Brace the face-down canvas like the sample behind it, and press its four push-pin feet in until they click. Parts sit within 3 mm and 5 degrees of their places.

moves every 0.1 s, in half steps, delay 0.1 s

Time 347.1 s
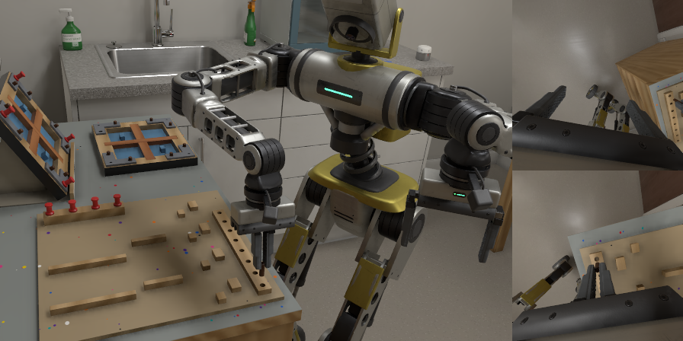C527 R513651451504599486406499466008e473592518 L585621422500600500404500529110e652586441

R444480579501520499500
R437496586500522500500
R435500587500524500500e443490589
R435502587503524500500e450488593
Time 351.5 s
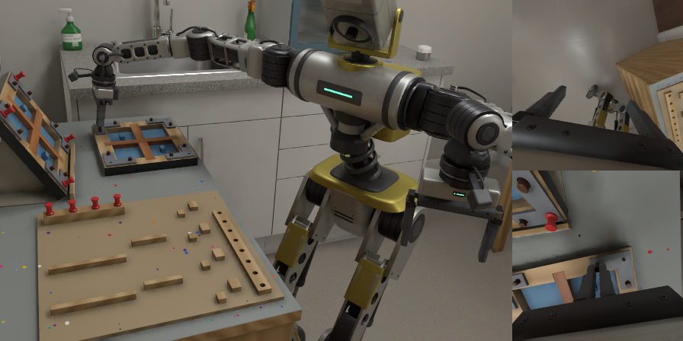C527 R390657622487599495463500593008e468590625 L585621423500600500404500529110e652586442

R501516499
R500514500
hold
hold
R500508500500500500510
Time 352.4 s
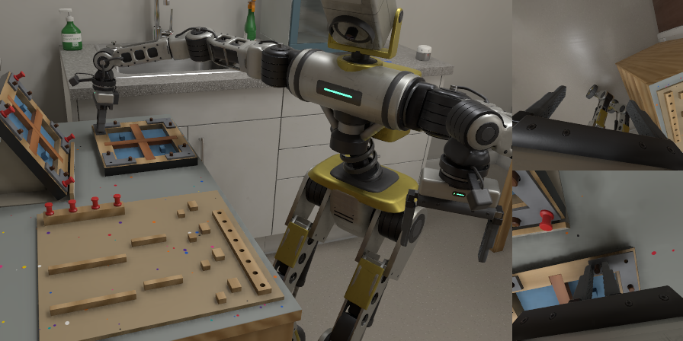C527 R390660622487599495463500593017e468590625 L585621423500600500404500529110e652586442

R499474499503500494500
R499472499502500491500
R500484500502500491500
R500496500503500494500
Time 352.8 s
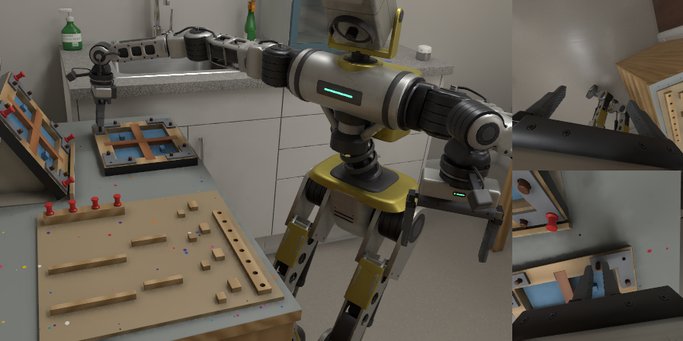C527 R390655622491600496463500593017e467590623 L585621422500600500404500529110e652586442

R500500500503500497500
hold
hold
R500500500500500500483
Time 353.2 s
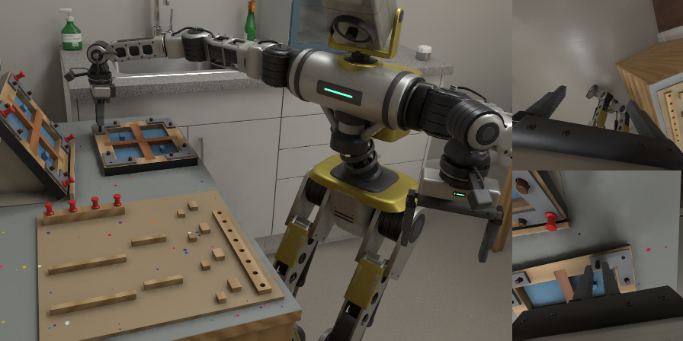C527 R390655622493600498463500593017e465590622 L585621423500600500404500529110e652586442

hold
hold
hold
R500504500
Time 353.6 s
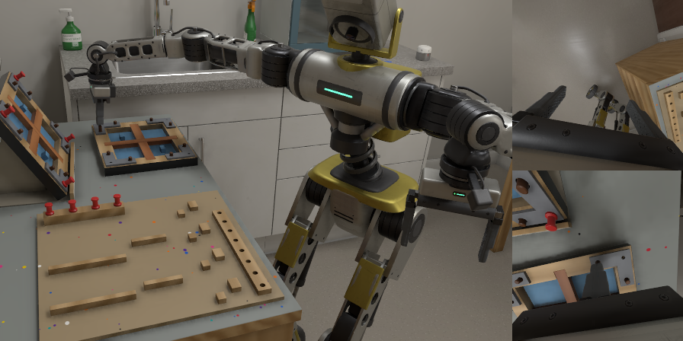C527 R390655622493600498463500593000e465590622 L585621423500600500404500529110e652586442

R500512500
R500516500
R500516500
R500528503
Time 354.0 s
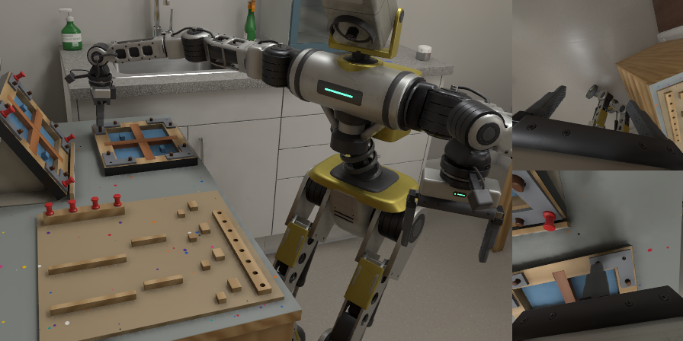C527 R390656622493600498463500593000e465590622 L585621422500600500404500529110e652586442

R502544504
R502546504
hold
R502536504
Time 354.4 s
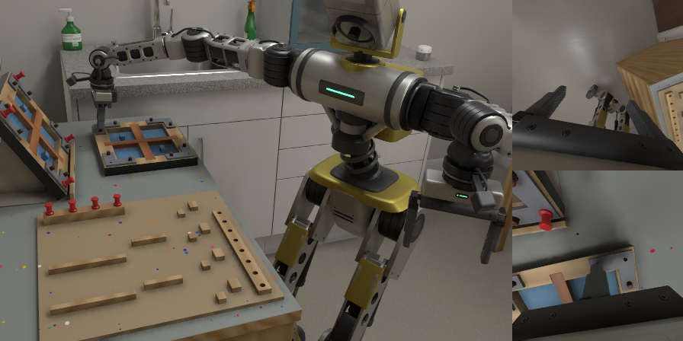C527 R391659622492600497463500593000e465590621 L586621422500600500404499529110e652586442

hold
hold
R499514501
R500492494501500496510
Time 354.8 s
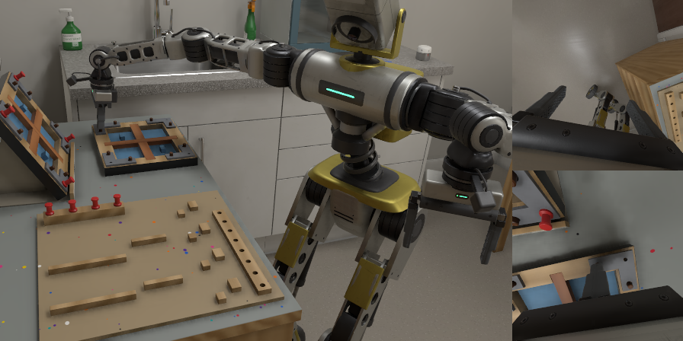C527 R391659622492600497463500593000e465590621 L586622422500600500404500529110e652586442

R507470471501502496507
R519454444501504496511
R528466422501506496500
R533488411501506496517
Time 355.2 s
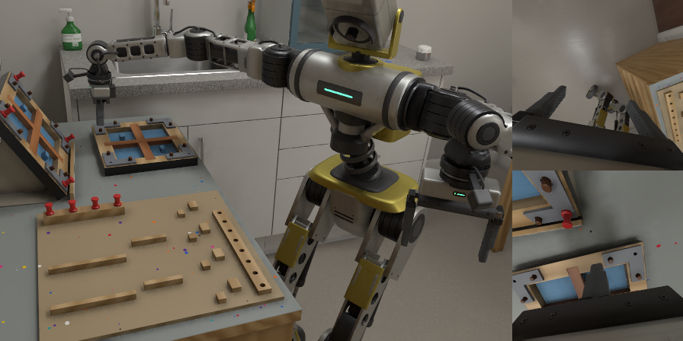C527 R393652614495600498465500594000e466590623 L585621422500600500404500529110e652586441

R535498407501506496500
R534498404501508496506
R534498404501508493500
R534498404501506493504
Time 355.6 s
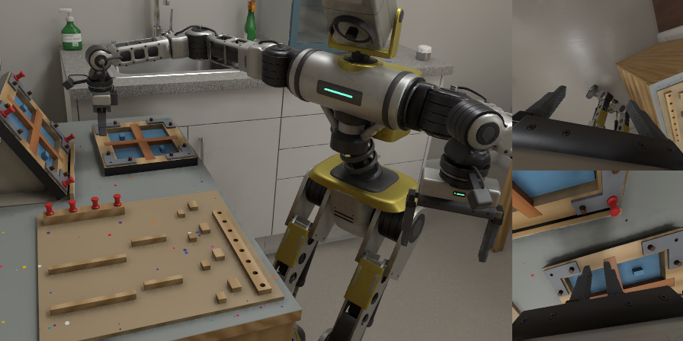C527 R401651593498600500470500595023e467589624 L585621423500600500404500529110e652586441

R534498404501506496500
R536498405501508496504
R536498405501508493500
R534498404501506493500e471492457 Le500502500
